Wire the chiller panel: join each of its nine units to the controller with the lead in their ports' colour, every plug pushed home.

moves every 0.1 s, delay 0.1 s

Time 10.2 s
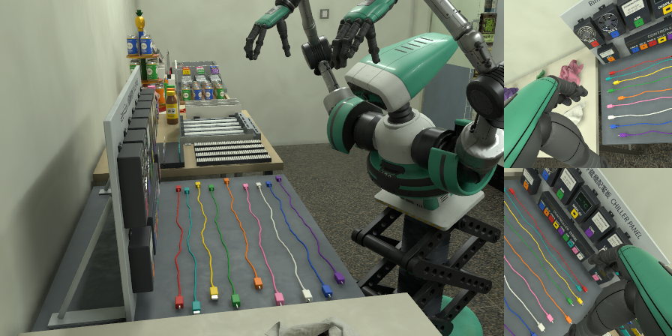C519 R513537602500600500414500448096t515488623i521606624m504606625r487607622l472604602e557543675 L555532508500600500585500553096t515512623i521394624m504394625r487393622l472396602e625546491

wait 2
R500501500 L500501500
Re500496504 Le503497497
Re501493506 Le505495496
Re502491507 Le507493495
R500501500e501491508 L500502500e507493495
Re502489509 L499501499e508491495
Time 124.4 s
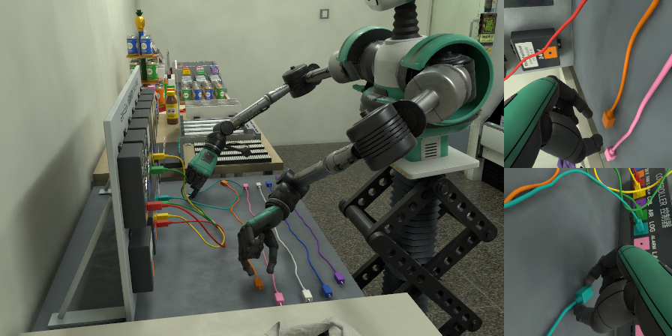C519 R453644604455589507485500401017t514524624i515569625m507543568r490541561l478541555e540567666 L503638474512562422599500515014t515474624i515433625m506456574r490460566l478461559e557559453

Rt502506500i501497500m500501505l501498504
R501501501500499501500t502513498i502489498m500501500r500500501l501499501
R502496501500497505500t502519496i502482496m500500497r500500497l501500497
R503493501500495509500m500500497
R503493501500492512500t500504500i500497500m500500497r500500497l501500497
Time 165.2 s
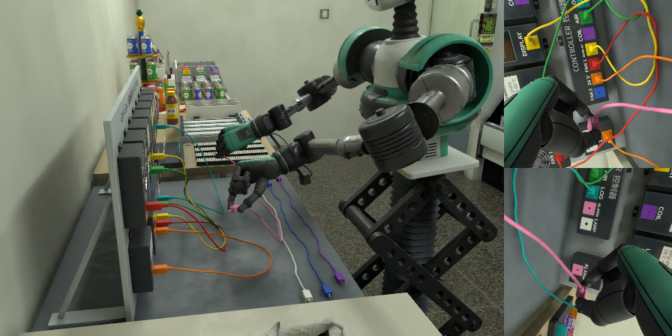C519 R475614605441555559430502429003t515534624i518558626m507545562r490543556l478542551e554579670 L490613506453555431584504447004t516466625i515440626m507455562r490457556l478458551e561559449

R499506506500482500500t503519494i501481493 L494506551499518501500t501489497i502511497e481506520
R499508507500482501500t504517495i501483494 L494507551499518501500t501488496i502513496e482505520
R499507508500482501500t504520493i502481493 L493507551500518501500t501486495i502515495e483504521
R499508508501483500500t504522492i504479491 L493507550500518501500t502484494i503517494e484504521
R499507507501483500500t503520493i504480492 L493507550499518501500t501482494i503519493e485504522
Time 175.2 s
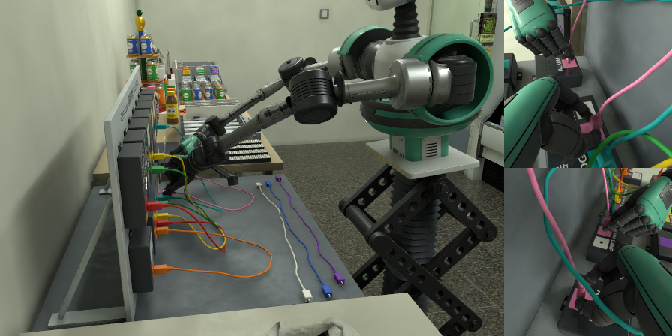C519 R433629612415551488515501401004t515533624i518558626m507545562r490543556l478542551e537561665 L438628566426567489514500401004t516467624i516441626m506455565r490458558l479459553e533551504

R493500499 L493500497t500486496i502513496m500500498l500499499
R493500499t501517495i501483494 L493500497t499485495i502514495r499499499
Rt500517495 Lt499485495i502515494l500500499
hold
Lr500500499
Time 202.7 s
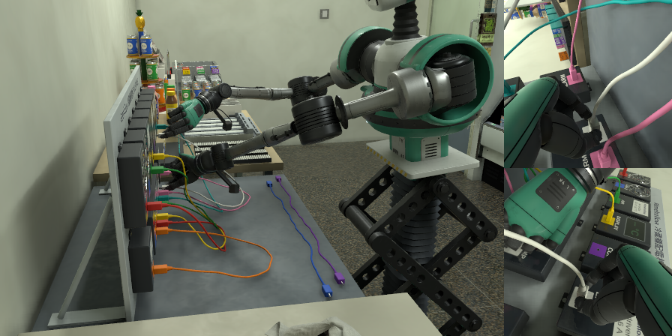C519 R435593590411544489512500401003t516534625i516560626m507545563r490543556l478542551e543576664 L438628577415552492508499400004t517467624i516441626m507455563r490457556l478458551e535564506

Rt500518494i503482494r500500499 Lt499484495i503516494
Ri503481493 Lt499483494i503518493
Lt499482494i503519493
Li503518493
Rt500523491i504477490 L497500498t500478492i504523491
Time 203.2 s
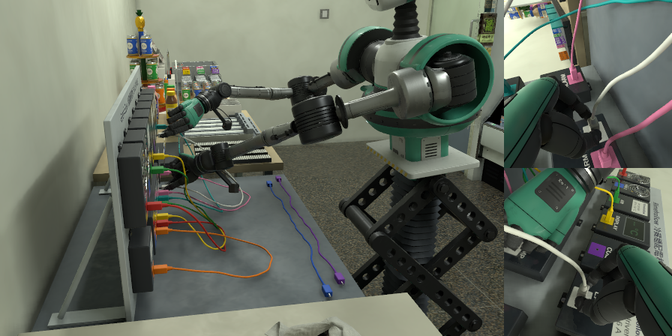C519 R435593589411544489512500401003t516535624i515560626m507545563r490543556l478542551e543576664 L438628577415552492508499400004t516467624i516442626m507455563r490457556l478458551e535564506

R495500501t502532485i507468484m500500501 L495500497499500500500t502468486i507532484
R493500502501500500500t502533484i504467482 L493500496t502467485i506533483
R492500500t505533484i501467482 L492499496t502466484i505533482
R490499500 L491500495
R489499500 L490500494499500501500e500504502
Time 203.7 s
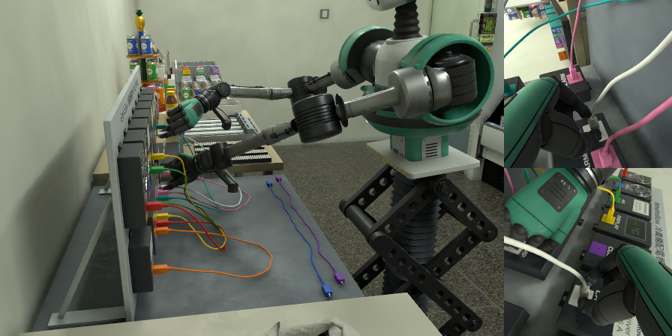C519 R435593590411545489512501401002t512536624i517559626m507545563r490543556l478542551e543576663 L437628576415552492508498400003t516466624i516442626m507455563r490457556l478458551e535563507

R488499500501500501500 L489501494e501504503
L489501494e500502503
Le500501503
hold
hold
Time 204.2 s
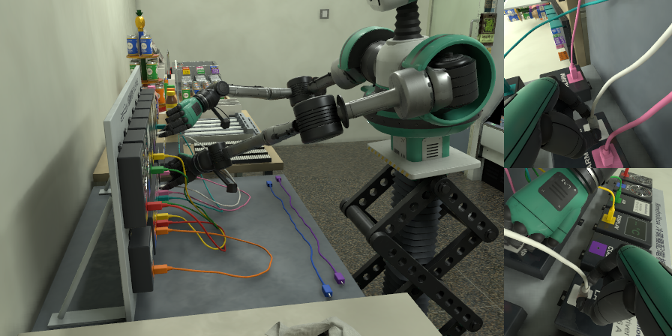C519 R434593590411545489513502401002t514535624i517559626m507545563r490543556l478542551e542576662 L437628576415552493507498400002t516466624i517442626m507455563r490457556l478458551e535564507

R489502500 L490502494
R489503500t505535483i506465481m500500499 L489503494499499500500t502466484i506536480
R488503500
Rt505535482 L488502493
R487504500 L488504493t502466483
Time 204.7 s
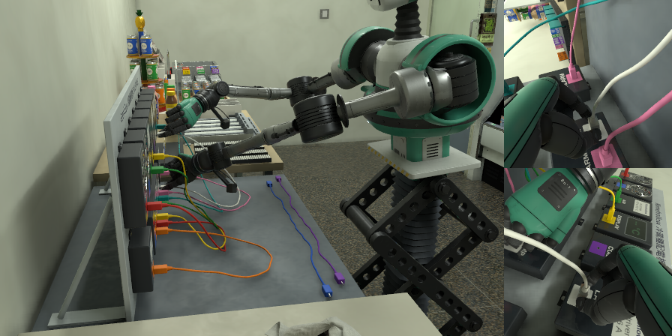C519 R434593590411545489513502401002t515535624i517559626m507545563r490543556l478542551e541576662 L437628576415552493507497400002t517466624i517442626m507455563r490457556l478458551e535564508

R487505500 L488505493
R488505500
R488503500 L491502494
R488500500 L491500494
R490498500 L491498494
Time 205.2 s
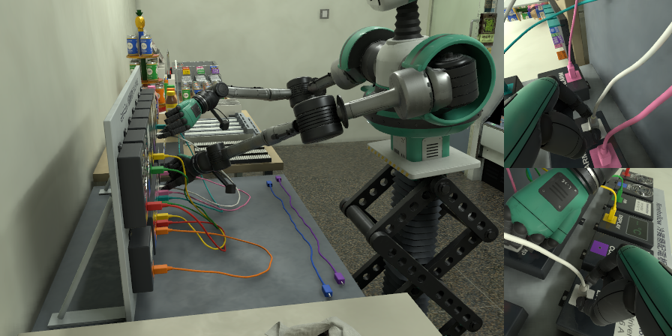C519 R433594589411544489513502401002t515535624i517559626m507545563r490543556l478542551e541576661 L436629576415552493507497400002t516466624i517442626m507455563r490457556l478458551e535565508

hold
Le501504500
R491501501 L491501494
R491502501 L491503493
hold
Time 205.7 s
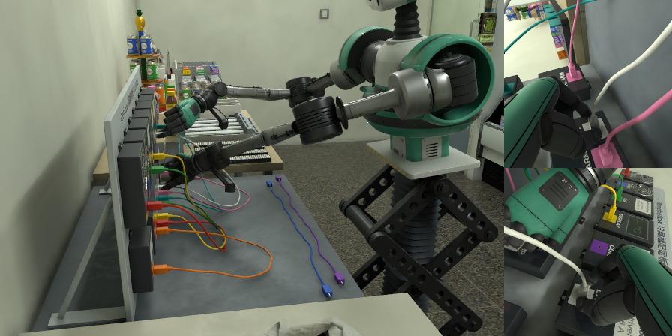C519 R433593589411545489513502401002t515535624i517559626m507545563r490543556l478542551e541576661 L436628576415552492507497400002t517465624i517442626m507455563r490457556l478458551e536565508

hold
hold
R495501500t504529488i505470486 L495502496t501472488i505531485
R499501500t501512496i501488496 L499502498t500489497i502513496
R500500500t500499500i500501500 L500502499t500501500i500499500
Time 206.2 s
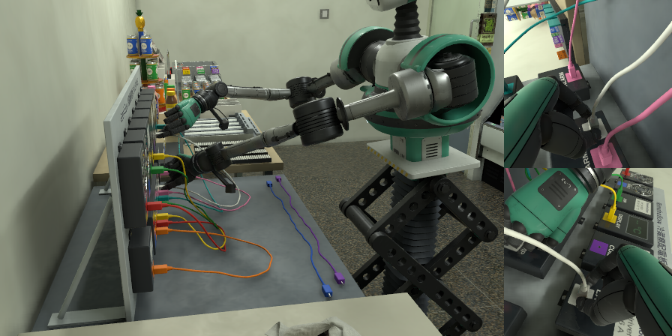C519 R433593589411544489513502401002t515535624i516559626m507545562r490543556l478542551e541576662 L436629576415552492507497400002t516465624i516441626m507455563r490457556l478458551e536566508

R500499500 L501501499
R501499500t501499500i501502500 L501500499t501501500i500499500
R503497500t500499500i500502500 L502498500t501502500i500499500e501503495
R507491501t500496500i499504500m500500501r500499501l500500501 L507491501t500505500i499496499m500500501r500501501l500500501e501500487
R512486502500501500500t500494500i499505500m500499505r500498504l500499501 L515484500t499507500i499493498m500502504r500502503l501502503e500495478
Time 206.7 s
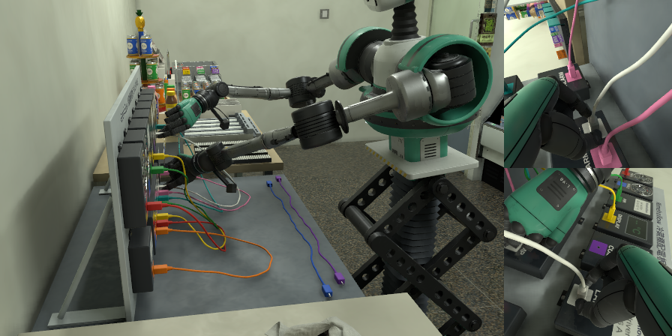C519 R434593589411544490512502401007t515532624i517563626m507545563r490543556l478542551e542576663 L437628576415552491508497400007t517468624i516437627m507455563r490457556l478458551e536566505

R524490505500504498500m499498507r500499503l501498505 L528485494500498498500t499504500i499495498m500501504r500504505l500501503e502495466
R536498507501506497500t500498500m499498508r500499506l500499503 L540490488500495496500t499502500i499498499m499501507r500502506l500502505
R544504508501508496500m500498504r500499505l500499502 L547493484499494496500m499500506r500501504
R545506508500510496500i499500499m500500503r500500504l500500502 L548492482499493497500i500501501m500500506l500500503
R543510509500512495500m500500502r500500502 L547491479500491497500m500500502r500500502l501500502
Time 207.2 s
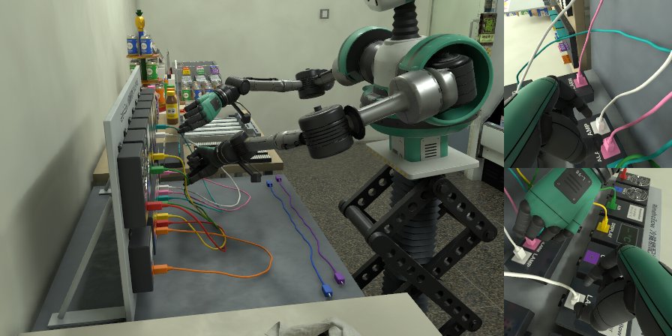C519 R451590593412548499502502400013t515527624i516567626m506542571r490541563l478540555e551570673 L455622571418555486515496401014t516473624i515432625m506457571r490460563l478461557e538566488

R538512509499514495500r500500502 L545489476500489498500m500500502r500500502
R529512508499516495500m500501502l500500502 L541486473499487501500r500500502e513502473
R521512507499517496500 L537484469499484503500r500500502l500500501e513502476
R514513506498517496500l500500502 L532485465500482504500e514504479
R511513505498517497500 L528488462500482503500e515505481
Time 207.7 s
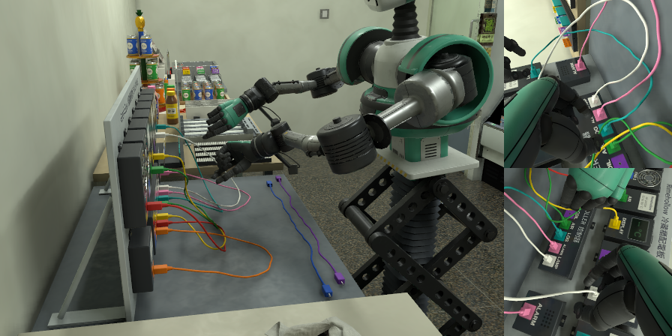C519 R467597598419554521475501403013t515527624i515568625m506543574r490541565l478540558e562571678 L477615556423555467537497407014t516474624i515433626m506457574r490460566l479461559e546568471

R510512505498517497500 L524493459500481502500e515504482
R510513505499516497500l501499501 L521497457500481501500e515505483
R510513506499516497500 L520502456501481500500e516505483
R511514506499516497500 L520505456501481500500e516505484
R513514506499517498500 L521507456501481500500e517505485
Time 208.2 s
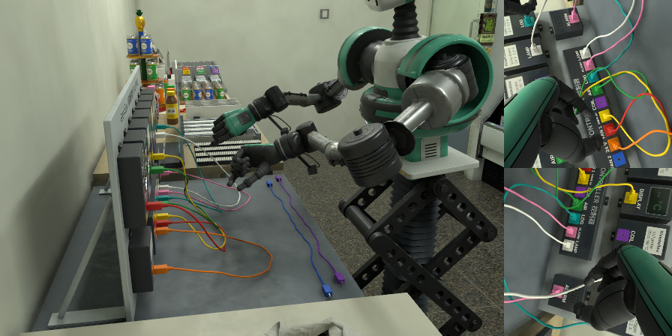C519 R473604602432560542448500415013t515527624i515568625m506543574r490541565l479539560e564582673 L490612533436554445565500424014t515474624i515433626m506457574r490460566l478461559e554570460

R515515507499517498500r500500501 L523510457501481499500e518506486
R517515509499517498500 L524512457501480499500e518505487
R518516510499517499500 L525513458501480499500
R520518511500517500500 L526514459501481499500
R523519512501516499500 L527515459501481499500
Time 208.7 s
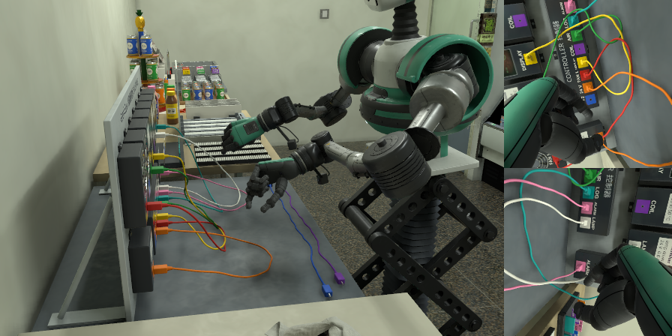C519 R483612608449562559424500435013t515527624i515568625m506543574r490541566l479539560e568592666 L504617509459556428587501450014t515474624i515433626m506457574r490460566l478461559e565572452

R524519513501516499500 L527515458501481499500
R524520514500517500500 L527514458502481499500e522498487
R525520514501517500500 L527514458502481499500e521496487
R525520514501517500500 L527514459501482499500e522496488
R525520514501517500500 L527514459501482499500e523495488
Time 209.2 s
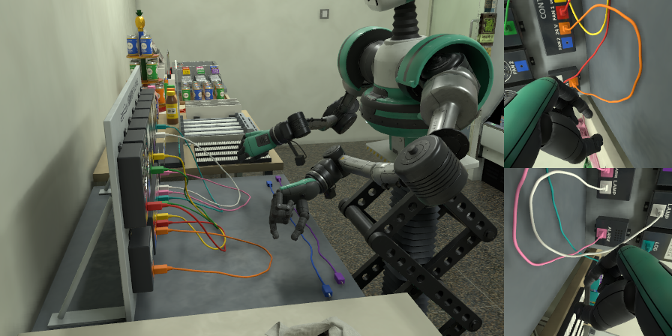C519 R497623615469562572408500461013t515527624i515568625m506543574r490541566l479539560e576598663 L519625487486559421598500482014t516474624i515433626m506457574r490460566l478461559e577572445

R525520514500517500500 L527513459501482499500e523493489
R525522513500515500500 L527516462501483499500e521494491
R525523511501512500500 L526518469501485500500
R521521508501507499500 L523519482501491500500
R516517505500503499500 L517517493500496500500
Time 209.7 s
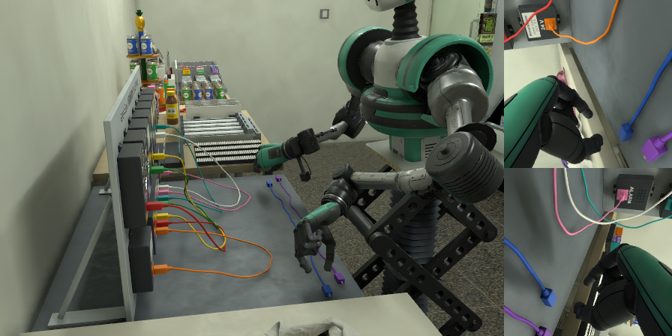C519 R511634622489561578401500486013t515527624i515568625m506543574r490541566l479539560e585601660 L534634468509561421599500512014t515474624i515433626m506457574r490460566l478461559e589569439

R508510502 L509511498
L503504500
hold
hold
hold
hold
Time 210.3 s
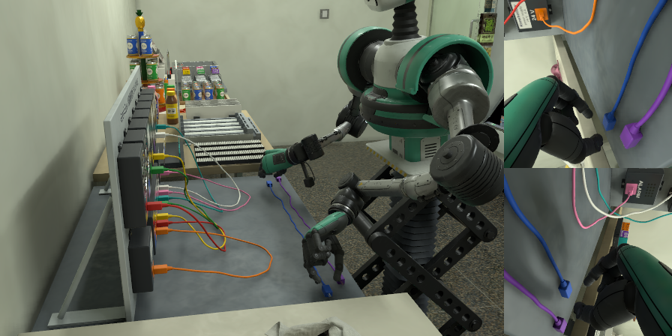C519 R514638623490561578401500487013t515527624i515568625m506543574r490541566l479539560e588601660 L538638467511561422599500513014t515474624i515433626m506457574r490460566l478461559e591570439

L500499501
hold
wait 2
R501505499 L499504500
R501510499500499501500 L499509501501500500500
R501513499 L500512501
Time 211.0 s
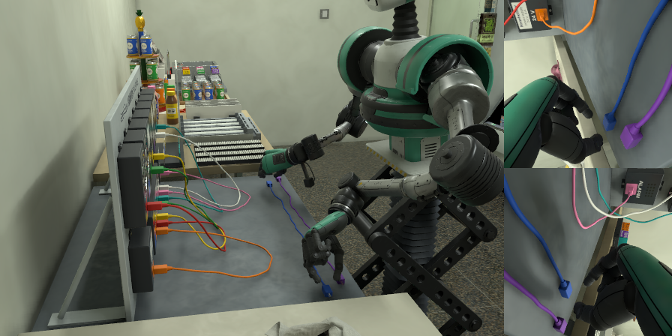C519 R514639623490561578401500487013t515527624i515568625m506543574r490541566l479539560e588601660 L538638467511561421599500513014t515474624i515433626m506457574r490460566l478461559e591571439

R500512500500499500500 L500512500
R500511500 L500510500
R500510500 L500508500
L500505500
R500502500t501500500
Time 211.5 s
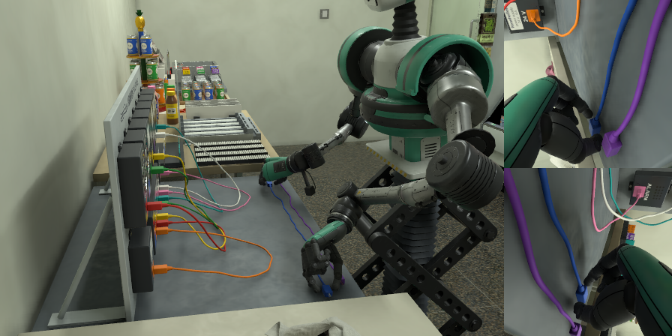C519 R514645623489561578401500486013t514527624i515568625m506543574r490541566l479539560e589602659 L538644467511562422599500513014t515474624i515433626m506457574r490460566l478461559e590573441

hold
Ri500499500
R500501500t502503500 Lt500498501i500504500
Rt502505500i501496500 Lt500496501i500506500
R500500500 Li501507499
Rt502505500 Lt500494500i501508500
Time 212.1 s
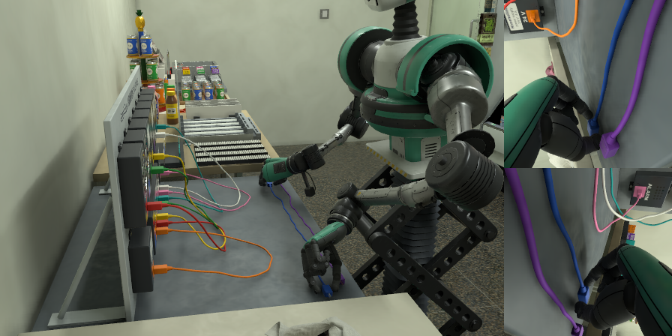C519 R514645623488561578401500486011t514529624i515567625m507543574r490541566l479539560e589602659 L538644467510562422599500513011t514471625i515435626m506457574r490460566l478461559e590573441

Rt501505500i500495500 Lt500493499i501508499
Lt500493499i501508499
Rt501505500i501495500 Lt501498499i501506498
Rt501505500i501494500 Lt501492497i502513496m500500499r500500499l501500499
Rt501503500i501493500 Lt502484495i503520493m500500497r500500497l501500497
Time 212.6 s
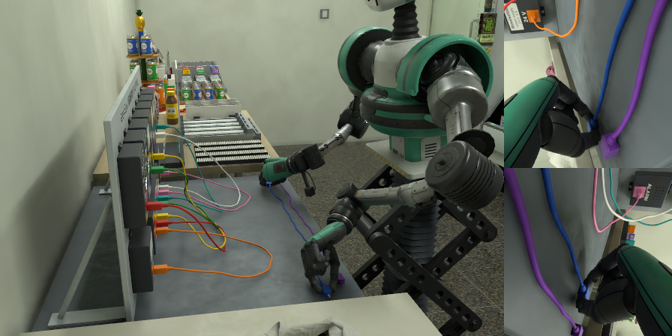C519 R514645623488561578401500486004t514535625i515564626m506543574r490541566l479539560e589602659 L537644467510562422599500513004t515467625i515439626m506457574r490460566l478461559e590573441

Rt501507497i501491497r500500499l500500499 Lt502479493i504523491
Rt502514495i503484494m500500497r500500497l500500497 Lt502480493m500500497r500500497
Rt503520492i504479491l501500497 Lm500500497r500500497l500500498
Rm500500497r500500497 Lm500500497l500500498
Rm500500497r500500497l501501497 Lm500500497r500500497l500499498
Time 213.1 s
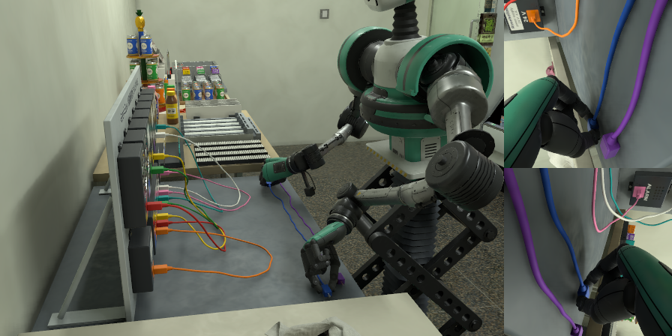C519 R514645623488561578401499486001t515536624i515562626m507544572r490541564l479539557e589602659 L537644467510562422599500513002t515466624i516441626m506457569r490460562l479460556e590573441

Rm500500497
Rt502519493m500500497r500500497l500500498 Lm500500497r500499497l500499498
Rm500500497r500500497l500500498
Lm500500497r500499498l500499498
Rm500500497r499501497l500501498
R500498499 L500499500
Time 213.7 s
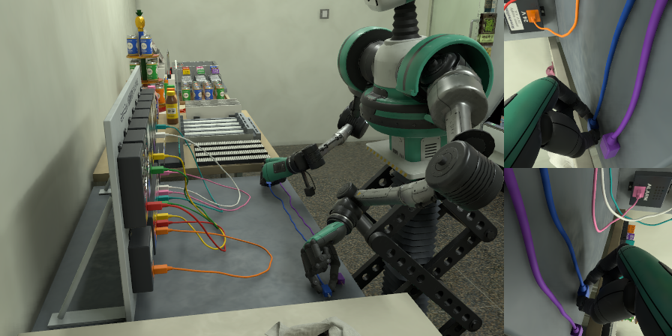C519 R514645623488561578401499486001t515537624i516562626m507544567r491540559l479540553e589602659 L537644467510562422599500513002t515466624i516441626m507456564r490459558l478459552e590573441

R494488497500499500500m500500497l500501499 L495491500m500499499r499499499l500500499
R486477492500497500500t502517494i502483494m500501498r500501499l500501499 L488480500500502499500t502484495i503519493
R483472480501492501500t501511497i501488497m500501498r500501499 L481472503499505499500t502490497i502513496m500499499
R483473469501487501500t501509497i501490497r500501499l500501499 L476470507499508498500t502491497i502511496r500498499
R485477462501484502500r500501499e481506489 L472471512499512498500t501491497e490489498
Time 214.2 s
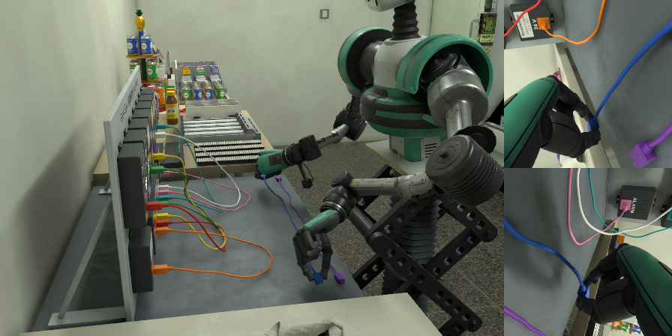C519 R508636616482560578403499478002t514536624i515562626m507545563r490542557l478541551e585603658 L532635468508561421600499509004t515466624i516441626m507455563r490458556l478458551e589571440

R486481459502483502500t502510497r500501499e481506489 L471473514498514498500e488489499
R487483458502482502500t502513496i502487496e482506487 L471475516498515498500i501510497
R488483458502482502500t502515495i502486495e484505487 L471475515498515498500t501488497i501511497
R488483458502482502500t502517494i503484494e483504487 L471475515498515497500
R487482459501482502500t502519493i503482493 L471475515498515497500t501487496i502513496
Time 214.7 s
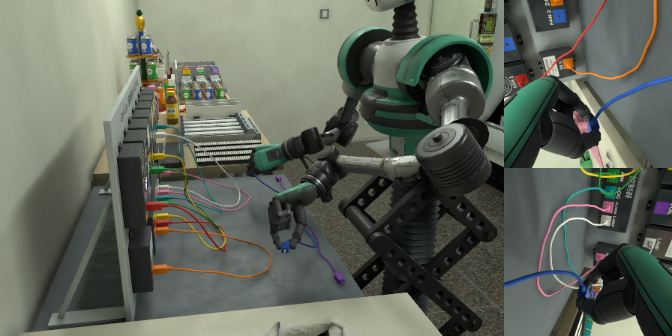C519 R500625594456557570414498448002t515536624i515561625m507545562r490543556l478542551e576606651 L515621476490558419598494483004t515467624i516441626m507455563r490457556l478458551e584566439

R487483459501482502500t503521492i504480492 L472476515498516498500t502485495i503516494
R487483459501482503500 L474477514498516499500t502483494i503518493
R488483458502482503500i503481493 L476479511498515500500t502481493i503520492
R489485458502482502500 L478482509499515501500t503479492i504521491
R490489457501482501500 L481484507499515502500
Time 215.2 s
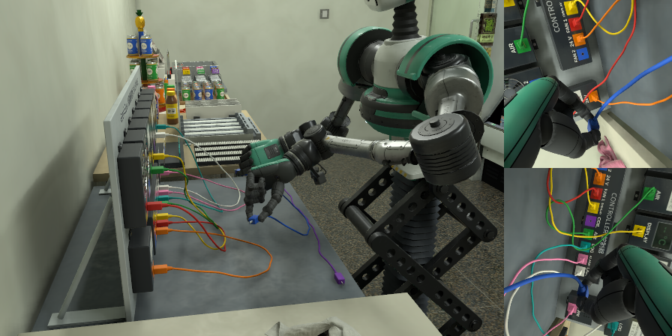C519 R492616571434552554436497423002t514536624i517561625m507545562r490543556l478542551e566608643 L500609483469555423590490457003t515466624i516441626m507455563r490457556l478458551e580561439

R492493455500482501500 L483486505499515503500t502480493
R495498454500482501500e482498485 L486489504499515503500t503480493
R498501453500482500500e482497485 L487490502499515504500
R500505452500482500500 L488491501500515504500t508480493
R501508451500482499500 L489492500500515505500
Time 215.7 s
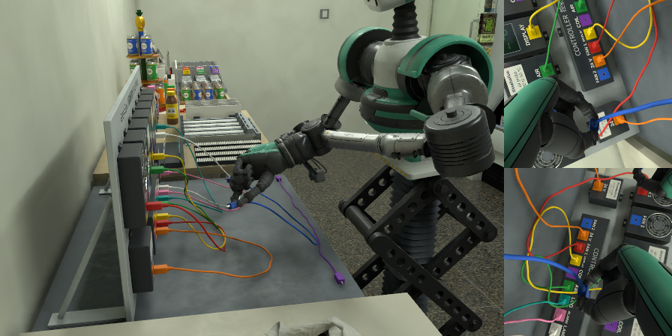C519 R488614545419551530464498407002t514536624i516561625m507545562r490543556l478542551e556608633 L491603486446551433575493434002t512466624i522442626m507455563r490457556l478458551e585557437

R501509451500482499500 L490492500500515505500
R500509452500483499500 L490492500500515505500
R497510452500483500500 L488492500499515505500t508486496i497515494
R491511454500484500500 L486493500499515504500t507491497i496510496
R480513460500486499500 L482494499500515503500t506490497
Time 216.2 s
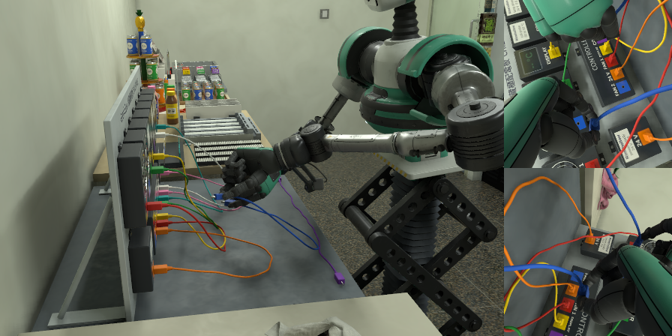C519 R487619518414550505494500400002t514536624i516561625m507545562r490543556l478542551e549606622 L484599486426545450554497416004t516467624i519442626m507455563r490457556l478458551e592554434

R469515466500488499500 L478494498500515503500t502488496
R460516474499491500500 L472495497500515503500t500486496i501512496
R455516481499493500500 L467496497501515502500t500488497i501510497
R455516486499495500500 L465498496501515501500t500489497i501509497
R457515488500496500500 L465498496500513501500t500489497i502511497
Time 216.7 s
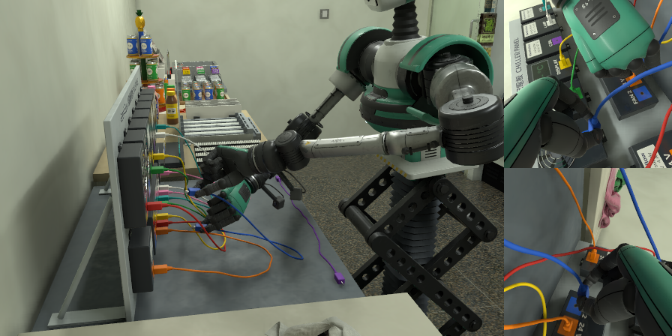C519 R469627502414550490512501401002t514536624i516561625m507545562r490543556l478542551e538598610 L469596486413542473529499404004t518467625i516441626m507455563r490457556l478458551e589551435

R465513491500497500500 L471497496500510501500
R474508494499498500500 L479498496500507501500t499490497i501510497
R487505498 L489499498
R496502500t504517494i502483494
Rt504511497i501489497
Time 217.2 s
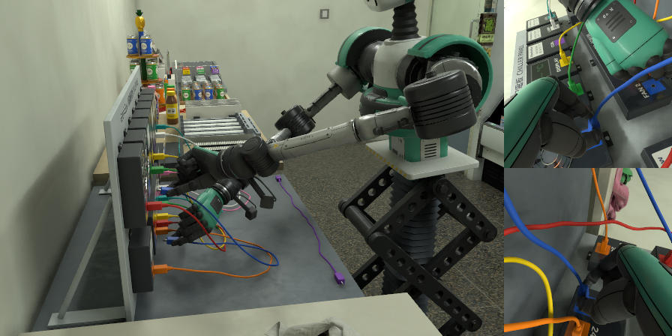C519 R455632498414550486516500401002t514536624i516561625m507545562r490543556l478542551e532590600 L457596484410541485516499401004t517467624i516441626m507455563r490457556l478458551e576542439

Rt503510497i501491497
hold
hold
Rt500510497
R500499501
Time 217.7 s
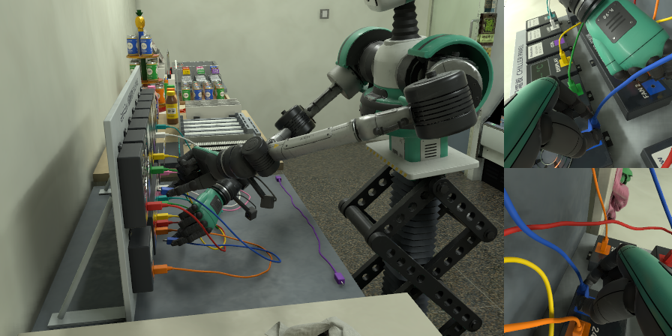C519 R455632498415550486516500401003t516536624i515562625m507545562r490543556l478542551e532589600 L458596485410541485516499401004t517467624i516441626m507455563r490457556l478458551e576542439

hold
hold
R500500500
hold
R499499500500499500500 L499499500500502500500t499491497
R497499499501498499500 L497497499500504499500
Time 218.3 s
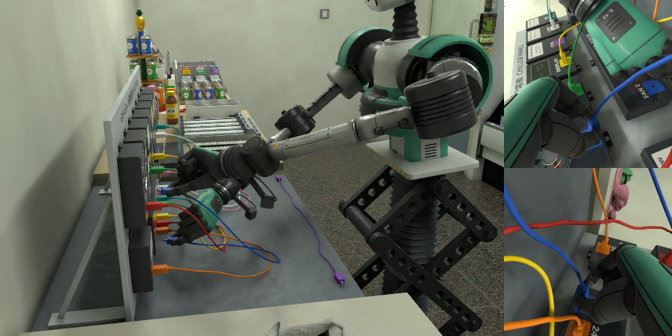C519 R455632498415550486516500401003t516536624i515562625m507545562r490543556l478542551e532589600 L458596485410541485516499401004t517467624i516441626m507455563r490457556l478458551e576542439

R495498499502498499500t500509497i501491498 L495495499499506499500
R495497498501498500500 L495495498499507499500e490486506
R495498499501498500500m500500501 L496496498499505499500
R495499499 L496497498
R495499499t500508498r500500501 L496498499m500500501
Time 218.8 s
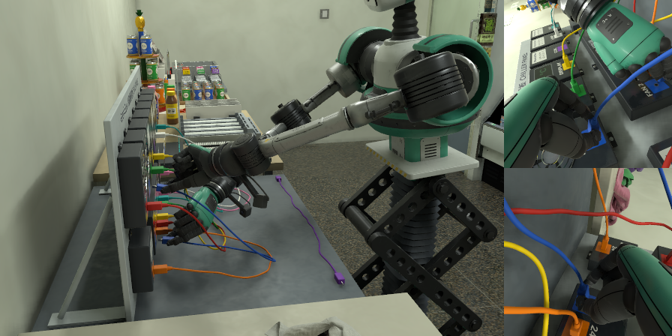C519 R452631498415551484519502402003t515536624i515562626m507545563r490543556l478542551e529585599 L455594484410542493507498400004t515467624i516441626m507455563r490457556l478458551e572536441

R496499500 L496498500
R496498500 L496498500
R497498500 L497497500
R497497500t500509497l500500501 L497495500
R496497501t500511496i502489496 L496495499t500489497i502511496
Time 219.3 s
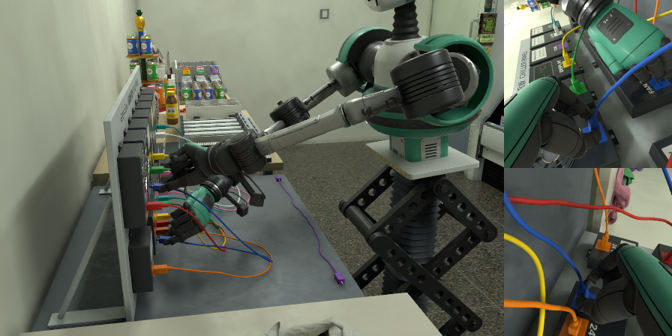C519 R451631497416551484520502402003t515536624i515562626m507545563r490543557l478542551e527583598 L454593484410542493507498400004t516467624i516441626m507455563r490457556l478458551e571535442

R495498501t500513496i502487496r500500499 L496497499t499488497i502513496
R496499501t500514495i502485495l501500500 Lt500486496i503514495m500500499
Rt500515495i503484495 Lt500484495i503516494
Rt500517494i503482494m500500499 Lt501482494i503517493
Li502518493
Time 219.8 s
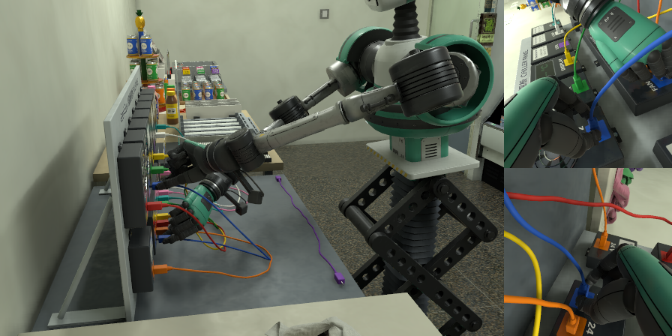C519 R450630497416551484520502402002t516536624i516562626m507545563r490543556l478542551e527582598 L453592483410542493507498400004t515467624i517442626m507455563r490457556l478458551e570534442

hold
Lt501485495i502515495
Lt500490497i501510497
Lt500491498i501508498
Lt501490497i502511497
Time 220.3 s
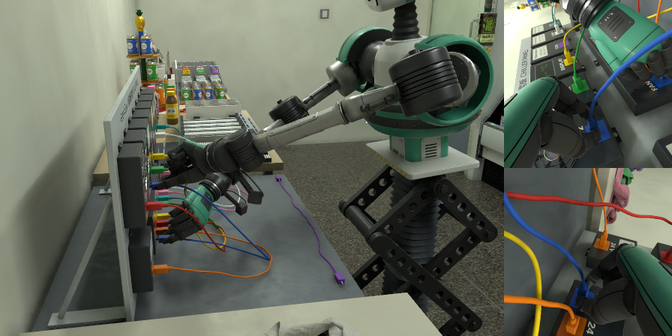C519 R450630497416551484520502402002t516536624i515562626m507545562r490543556l478542551e527582598 L453592483410542493507498400004t515467624i516441626m507455563r490457556l478458551e570534442

Lt501488496i502513495
R496500501t500523490i504476490m500500501 L498500500t501482494i503518493m500500501r500500501
R494499501t502532485i506468484 L496501500500501500500t501479493i503520492
R493499502i506467484 L495501500499501500500t501482494i503517494
R492500502 L493501499t502479492i504521492r500500499
R490500502501500500500 L491500499t502475490i505524489m500500499
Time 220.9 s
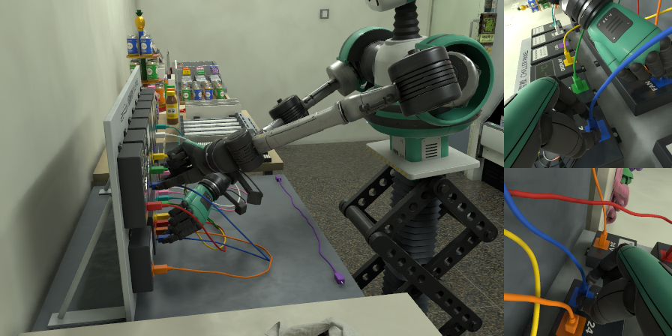C519 R450630497416551484520502402001t516537624i516561625m507545563r490543556l478542551e527581598 L453592483410542493506497400003t515467624i516441626m507455563r490457557l478458551e569534443

R489500502 L490501498499500500500t502473489i504528487
R489501502 L490501498t503471487i504531484
Lt503468485i507534482
hold
R492501502
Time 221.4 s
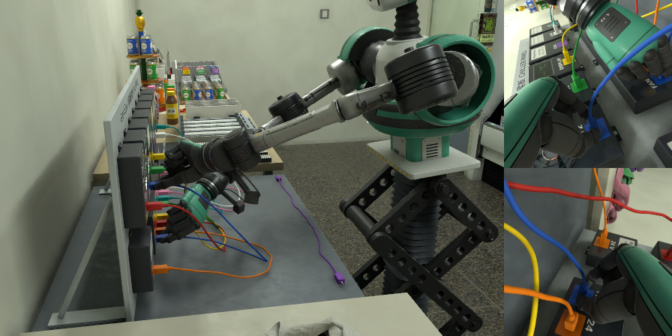C519 R449629498416552484520503402001t516537624i517562626m507545563r490543556l478542551e526579597 L451592483410542493506496400002t516465624i516441626m507455562r490457556l478458551e568533444

hold
hold
R491501503
hold
R491501502t502530485i505468484m500500499
hold
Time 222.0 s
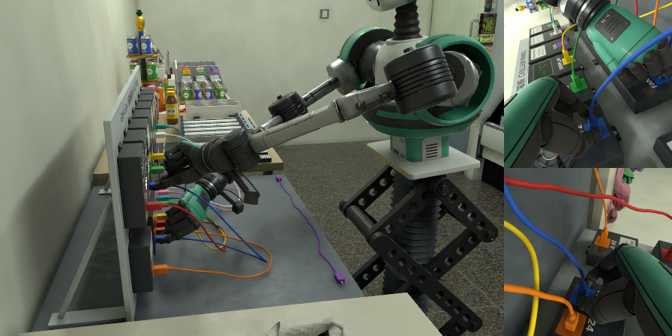C519 R448630497416552484520503402001t516538624i517562626m507545563r490543556l478542551e526579596 L451592483410542493506496400002t516465624i516441626m507455562r490457556l478458551e568533444

R491501503t501529486i505468485
hold
Rt500522491i503475490 Lt501476490i505526488
R495501501t500508498i501491498 L496500499t500491497i501509497
R499503499t500499500i497500500 L499500500t500501500i500499500
R502504498501500500500t501497500i491502499 L499500500t500501500i500499500
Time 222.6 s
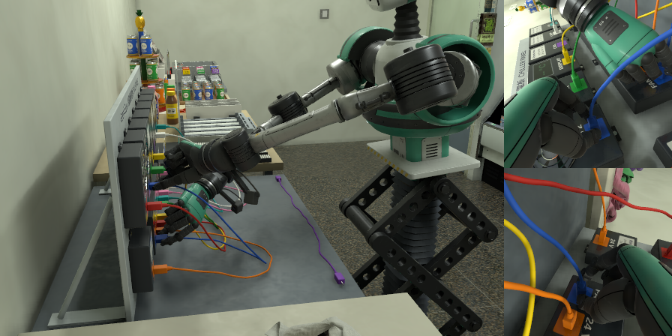C519 R448629497416551484520503402000t515539623i526562626m507545562r490543556l478542551e526579596 L451592483410542493506496400003t516466624i516441626m507455562r490457556l478458551e568533444

R501501498t503498500i498501499 L500499500t500501500i500499500
R502499499t502499500i499502500 L501498500t500502500i500498500
R504496500t502494500i499505500m500500502r500499501l500499501 L503496501t500505500i500494500m500500502r500501501l500501501
R509490501t501492500i498504500m500499506r500497503l500500503 L508491502t499506500i499493499r500501502
R515484503i498501499m500498507r500498506l500498505 L514487502t499504500i499496499m500500505r500502506l501502505
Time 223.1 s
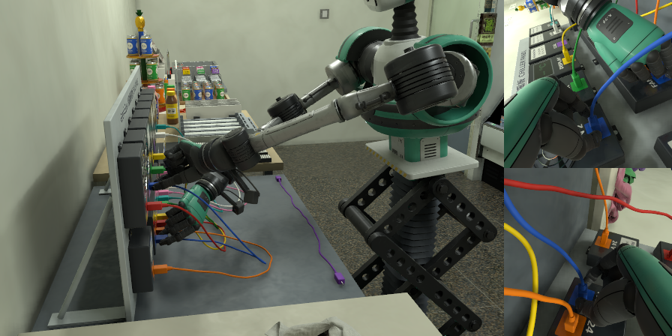C519 R449629497416551485520504402008t516533624i517566626m507545563r490542556l478542551e526580597 L451591483410542493506496400009t516470624i516437626m507455563r490457556l478459551e569533443

R529484509500500499500t499497500m499499507l500499503 L527492503502500501500t499501500m500503506r500501504l501501504
R541487514500500498500m499500506r500500503l501498504 L539500505505499501500m499501507
R548489517500500498500r500500502 L547507505506498501500r500502503l500500502
R548489517500500498500r500500502l501499503 L546508505505497502500m500499504r500502503
R535493514r500500502l500500502 L533507504504497501500r500501503l500500502
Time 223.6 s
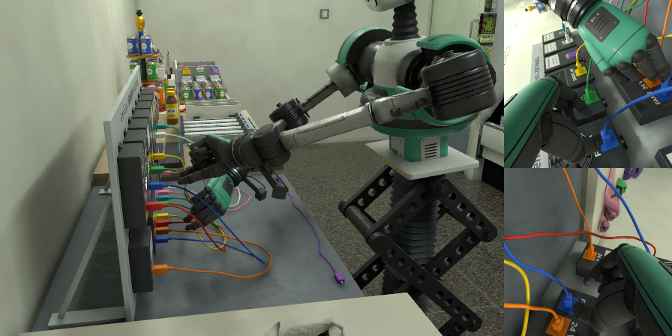C519 R465622502417553484520503402014t515526624i515567625m506543573r490540563l479539557e528587611 L468589485409541494508502400014t515473624i515432625m506457571r490459562l478460556e584536436

R521496509500501499500m500500501r500500502 L518505502503496500500i500501500m500500502r500500502
R513498507501502499500r500500502e503502508 L510504502502496500500l500500502
R512499507 L509505501501496500500r500499501
R512497507500501500500 L510504501501496499500r500499501
R514497507500501499500 L511503501501496499500l501500501
